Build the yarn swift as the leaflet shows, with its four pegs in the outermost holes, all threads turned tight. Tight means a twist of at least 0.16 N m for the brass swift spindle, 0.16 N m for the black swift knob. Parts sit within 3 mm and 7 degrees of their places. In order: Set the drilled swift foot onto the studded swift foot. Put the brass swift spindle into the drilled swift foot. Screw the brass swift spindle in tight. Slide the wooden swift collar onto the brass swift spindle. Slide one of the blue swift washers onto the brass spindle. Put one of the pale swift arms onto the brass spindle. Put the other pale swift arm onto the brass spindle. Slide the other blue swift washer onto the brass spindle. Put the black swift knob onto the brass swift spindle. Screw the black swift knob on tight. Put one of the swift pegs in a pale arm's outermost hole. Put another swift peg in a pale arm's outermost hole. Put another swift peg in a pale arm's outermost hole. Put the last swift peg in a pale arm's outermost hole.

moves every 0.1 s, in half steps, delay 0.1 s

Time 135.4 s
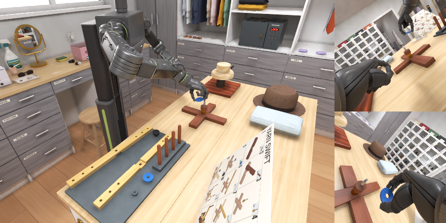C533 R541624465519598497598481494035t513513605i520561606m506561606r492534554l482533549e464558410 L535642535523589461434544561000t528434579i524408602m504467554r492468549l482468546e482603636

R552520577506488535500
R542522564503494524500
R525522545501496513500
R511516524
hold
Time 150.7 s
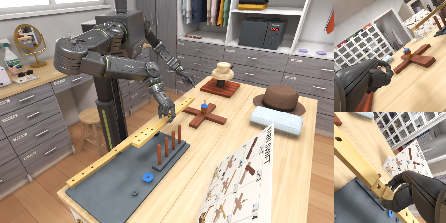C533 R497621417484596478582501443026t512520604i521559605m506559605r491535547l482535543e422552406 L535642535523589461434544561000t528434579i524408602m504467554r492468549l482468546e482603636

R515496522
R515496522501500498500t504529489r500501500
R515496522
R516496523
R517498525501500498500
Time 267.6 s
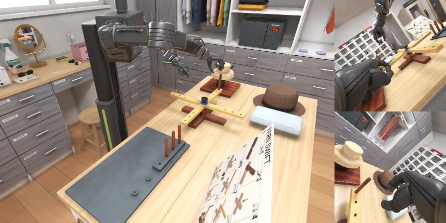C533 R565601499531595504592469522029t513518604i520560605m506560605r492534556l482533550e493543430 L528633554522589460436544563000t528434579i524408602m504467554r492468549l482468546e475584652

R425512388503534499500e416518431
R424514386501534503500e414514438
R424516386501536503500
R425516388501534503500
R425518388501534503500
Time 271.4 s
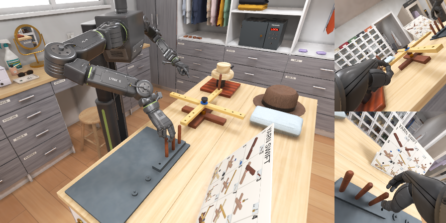C533 R497630396504600495571494429029t513518604i520560605m506560605r492534556l482533550e410555409 L528633554522589460436544563000t528434579i524408602m504467554r492468549l482468546e475584652

R499570502
R497558501
R496542502
R498522503
R499510502
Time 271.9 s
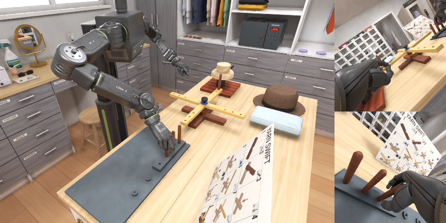C533 R497643396504600496571494429029t513518604i520560605m506560605r492534556l482533550e418556407 L528633553522589460436544563000t528434579i524408602m504467554r492468549l482468546e475584652

hold
hold
hold
Rt500502500i500498500m500497500
Rt500508500i500492500m500491500
Rt500511500i500489500m500489500
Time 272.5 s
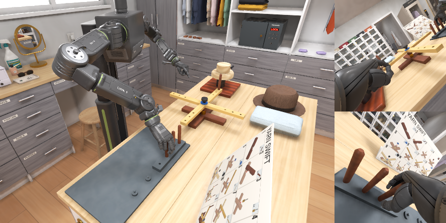C533 R497644396504600495571494429028t513519604i520559605m506559605r492534556l482533550e419556407 L528633553522589460436544563000t528434579i524408602m504467554r492468549l482468546e475584652

Rt500504499i500499500m500498499r500500499
Rt500499500i500499500m500498500
Rt500503500i500497500m500497500
Rt500502500i500495500
Rt500504500
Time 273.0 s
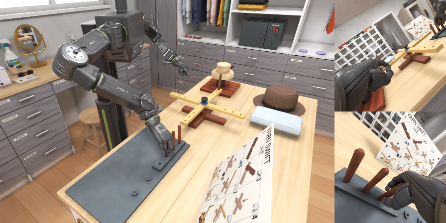C533 R497644396504600495571494430013t513526604i520552605m506551605r492534555l482533550e419556407 L528633553522589460436544563000t528434579i524408602m504467554r492468549l482468546e475584652

hold
Rt500503499m500498499r500500499l500500499
R498496503t500504499i499498500m500497499r500500498l500500498
R498486503i499498499
R499476502r500500498l500500498
R499466502t500504499r500501498e482492502
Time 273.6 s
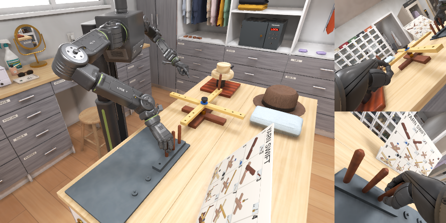C533 R497644396504600495571494430010t513527604i520550606m506549605r492534554l482533548e419556407 L528633553522589460436544563000t528434579i524408602m504467554r492468549l482468546e475584652

R500460500498500499500e481490504
R508446503495500497500
R518434505490498493500
R540426512481492485500
R559426515474486481500
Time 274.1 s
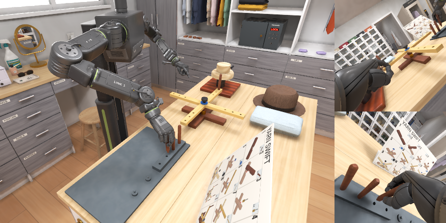C533 R499634396506600493571491430010t513527604i520550605m506549605r492535552l482533547e415554408 L528633553522589460436544563000t528434579i524408602m504467554r492468549l482468546e475584652

R578434523472482477500
R594442528472478477500
R607452534482476481500
R615460540489474488500
R621466546494474494500
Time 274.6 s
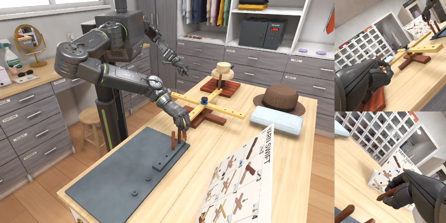C533 R516620400522595477576468444010t513527604i520550605m506549605r492535552l482533547e422555406 L528633554522589460436544563000t528434579i524408602m504467554r492468549l482468546e475584652

R621472553498474496500
R620478557499472497500
R617484562499472497500e608490506
R615488566499472497500e612492516
R613490572499474497500
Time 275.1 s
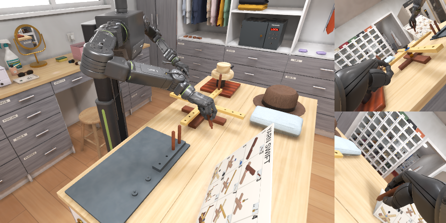C533 R543615411529594480585465460010t513527604i520550605m506549605r492535552l482533547e444554405 L528633553522589460436544563000t528434579i524408602m504467554r492468549l482468546e475584652

R610494577499474497500
R608496580498474499500
R604500582501472506500
R597502583505474515500e611480554 Le499500502
R587504579510476525500e612464566
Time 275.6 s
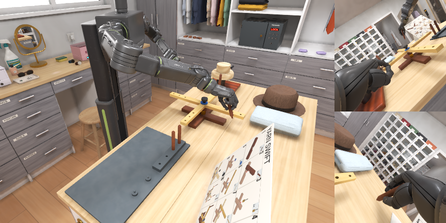C533 R568614427532594486591465478010t513527604i520550605m506549605r492535552l482533547e467553411 L528633554522589460436544563000t528434579i524408602m504467554r492468549l482468546e475584652

R577506572513480535500
R573508572513486535500
R568512571511488531500
R550516562507492522500
R531520544504496512500
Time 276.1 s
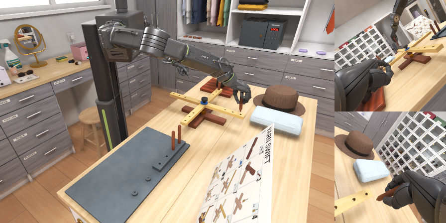C533 R584617442514599496598486489010t513527604i520550605m506549605r492535552l482533547e490546427 L528633554522589460436544563000t528434579i524408602m504467554r492468549l482468546e475584652

R512516525
hold
hold
hold
hold
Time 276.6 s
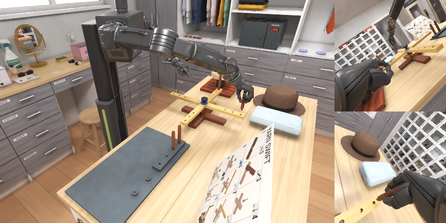C533 R590620449506600499599494492010t513527604i520550605m506549605r492535552l482533547e496548434 L528633554522589460436544563000t528434579i524408602m504467554r492468549l482468546e475584652

hold
hold
R497498498
R495498497
hold
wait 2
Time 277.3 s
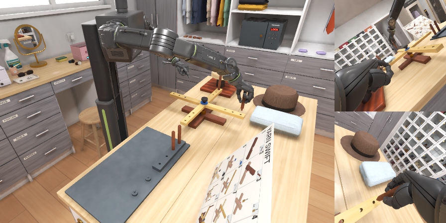C533 R589620449506600499599494491010t513527604i520550605m506549605r492535552l482533547e496549434 L528633554522589460436544563000t528434579i524408602m504467554r492468549l482468546e475584652

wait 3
R496508502498500503500
R495516504495500504500
R494522506495500504500
R494518501
R496514499
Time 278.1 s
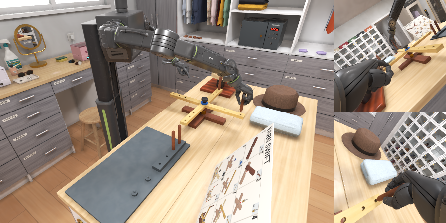C533 R589623449504600497600496492010t513527604i520550605m506549605r492535552l482533547e497549435 L528633554522589460436544563000t528434579i524408602m504467554r492468549l482468546e475584652

R497510498
R498508499
R499506497
R501504498
hold
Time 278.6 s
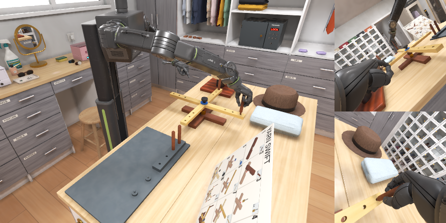C533 R589625449504600496600496491010t513527604i520550605m506549605r492535552l482533547e497551435 L528633554522589460436544563000t528434579i524408602m504467554r492468549l482468546e475584652

R498502499
R497502501
R497504501
R497504501
R496504499
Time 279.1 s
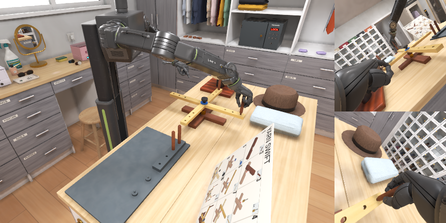C533 R589626449504600496600496492010t513527604i520550605m506549605r492535552l482533547e498552436 L528633554522589460436544563000t528434579i524408602m504467554r492468549l482468546e475584652

R496504499
hold
hold
hold
R497502501
R497504501
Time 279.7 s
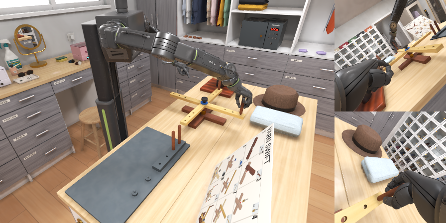C533 R589627449504600496600496492010t513527604i520550605m506549605r492535552l482533547e498552436 L528633554522589460436544563000t528434579i524408602m504467554r492468549l482468546e475584652

R497506501
R497506501
hold
R497502501
R499500502
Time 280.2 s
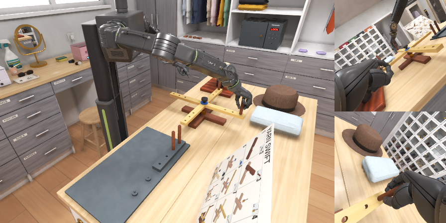C533 R589628449504600496600496492010t513527604i520550605m506549605r492535552l482533547e498553436 L528633554522589460436544563000t528434579i524408602m504467554r492468549l482468546e475584652

R498500503
R498498503
hold
hold
hold
Rt500502499i500499500m500499499
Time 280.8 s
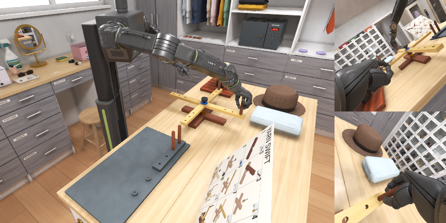C533 R589629449504600496600496492010t513527604i520550605m506549605r492535552l482533547e498554436 L528633554522589460436544563000t528434579i524408602m504467554r492468549l482468546e475584652

R497494501t499500500i500499500m500499500
R497484501t500499500i500501500m500501500e505488503
R497472501t500498500i500502500m500502500
R497460501t500498500i500503500m500503500
R498452499t500497500i500504500m500503500
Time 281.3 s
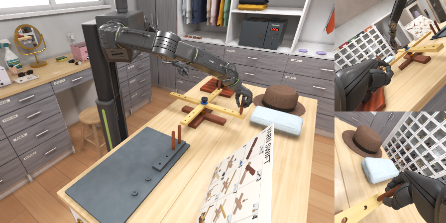C533 R590627449504600496600496492012t513525604i520551605m506550606r492535552l482533547e498552436 L528633554522589460436544563000t528434579i524408602m504467554r492468549l482468546e475584652

R496450499t500492500i500509500m500510500r500500501l500500501
R497450501t500494500r500500502
R496452499r500499503
R497450501l500500501
R497452501l500500501
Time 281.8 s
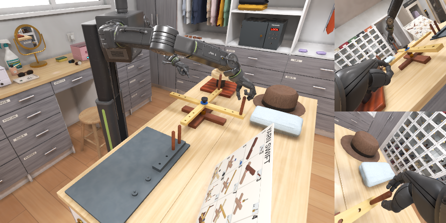C533 R590615449504600496600496492029t512519604i520560605m506560605r492534554l482533548e497546434 L528633554522589460436544563000t528434579i524408602m504467554r492468549l482468546e475584652

R496452499r500500501l500500502e497476498
R484458495e488474490
R469466485499502497500
R444478473497504486500e444486444
R421490460495508475500e420506421
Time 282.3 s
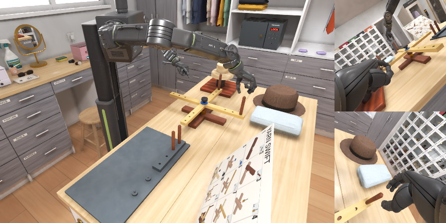C533 R587607448505600496599495491030t512518604i520560605m506561605r492534555l482533550e494541432 L528633554522589460436544563000t528434579i524408602m504467554r492468549l482468546e475584652

R409500457494510465500e401520414
R406504457494514462500e397534420 L497498498
R402508457494516465500
R395510452495518471500
R388514448498520482500
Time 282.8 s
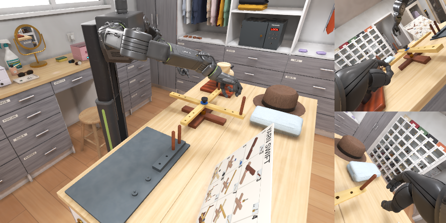C533 R568607439528595489594470483030t512518604i520560605m506561605r492534555l482533550e473545415 L528633553522589460436544563000t528434579i524408602m504467554r492468549l482468546e475584652

R384516443500522493500
R384520440500524500500
R384522440501524503500e398514476
R384524440499524504500
R384526440501524506500
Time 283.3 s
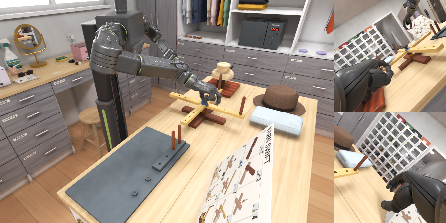C533 R544610426532593484588465468030t512518604i520560605m506561605r492534555l482533550e449552406 L528633553522589460436544563000t528434579i524408602m504467554r492468549l482468546e475584652

R385528441503524509500
R388528441506524516500
R398528445513522523500
R404528449520520528500
R410532451525518528500
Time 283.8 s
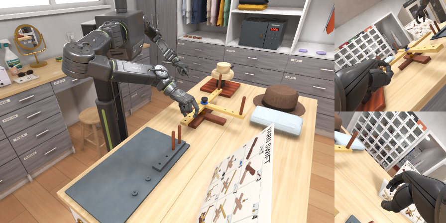C533 R520616414520597485584475451030t512518604i520560605m506561605r492534555l482533550e427554405 L528633553522589460436544563000t528434579i524408602m504467554r492468549l482468546e475584652

R415534454522514524500e431512517
R433534463515510517500
R455532478
R476522489502502504500
hold
